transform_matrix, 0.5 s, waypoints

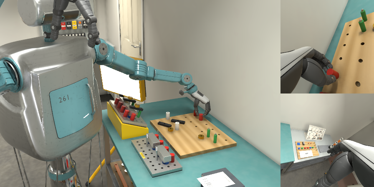R 452 -281 661, 0 0 -100, 100 0 0, 96, tips 15 -12 123, 21 106 124, 4 106 125. L 384 705 58, 0 0 -100, -97 -25 0, 18, tips 15 -29 125, 24 -62 126, 7 -62 126. Base. Camera 896 -704 767, -51 78 -37, 84 54 -2
right matrix: 0.000 1.000 0.000 0.452 1.000 0.000 0.002 -0.281 0.002 0.000 -1.000 0.661; gripper: 0.096; thumb: 0.015 -0.012 0.123; index: 0.021 0.106 0.124; middle: 0.004 0.106 0.125
left matrix: 0.245 -0.969 0.003 0.384 -0.969 -0.245 0.001 0.705 0.000 -0.003 -1.000 0.058; gripper: 0.018; thumb: 0.015 -0.029 0.125; index: 0.024 -0.062 0.126; middle: 0.007 -0.062 0.126
base: 0.000 0.000 0.000

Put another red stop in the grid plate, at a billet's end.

right matrix: 0.000 1.000 0.000 0.452 1.000 0.000 0.002 -0.280 0.002 0.000 -1.000 0.661
left matrix: 0.243 -0.970 0.002 0.384 -0.970 -0.243 0.000 0.704 0.001 -0.002 -1.000 0.058; gripper: 0.000; thumb: 0.017 -0.050 0.118; index: 0.022 -0.054 0.123; middle: 0.006 -0.052 0.122
